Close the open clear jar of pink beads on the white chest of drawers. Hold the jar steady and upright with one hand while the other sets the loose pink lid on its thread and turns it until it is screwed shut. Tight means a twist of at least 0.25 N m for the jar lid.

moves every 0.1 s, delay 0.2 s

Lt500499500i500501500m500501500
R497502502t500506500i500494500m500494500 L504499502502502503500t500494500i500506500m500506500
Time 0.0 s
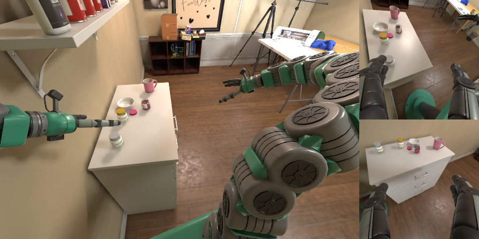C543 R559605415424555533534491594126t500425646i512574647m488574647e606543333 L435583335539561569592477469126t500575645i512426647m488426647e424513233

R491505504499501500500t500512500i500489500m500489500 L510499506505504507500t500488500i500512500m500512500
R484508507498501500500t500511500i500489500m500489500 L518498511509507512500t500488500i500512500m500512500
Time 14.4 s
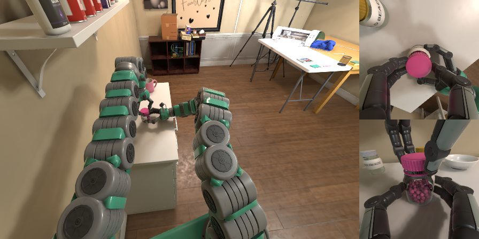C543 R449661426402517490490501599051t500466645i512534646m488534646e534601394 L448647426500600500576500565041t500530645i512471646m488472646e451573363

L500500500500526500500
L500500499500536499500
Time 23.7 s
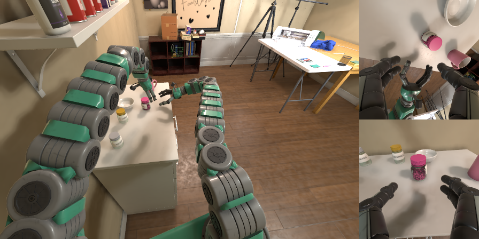C543 R470649460407536491490500600089t500446645i512553647m488553647e541609406 L455625439502592539448468579075t500547645i512454647m488454646e448552350

hold
hold
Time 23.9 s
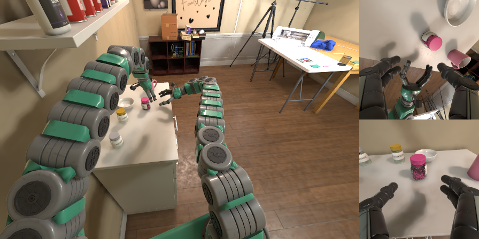C543 R470649460407536491490500600089t500446645i512553647m488553647e541609406 L455625439502592539448468579075t500547645i512454647m488454646e448552350

hold
hold
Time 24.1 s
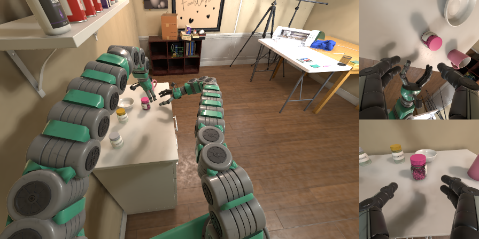C543 R470649460407536491490500600089t500446645i512553647m488553647e541609406 L455625439502592539448468579075t500547645i512454647m488454646e448552350

hold
hold
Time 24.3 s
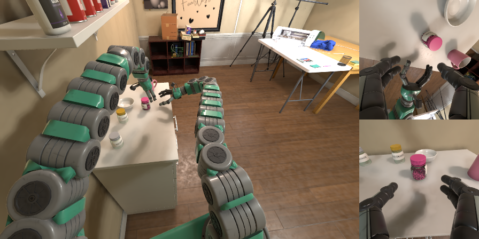C543 R470649460407536491490500600089t500446645i512553647m488553647e541609406 L455625439502592539448468579075t500547645i512454647m488454646e448552350

done
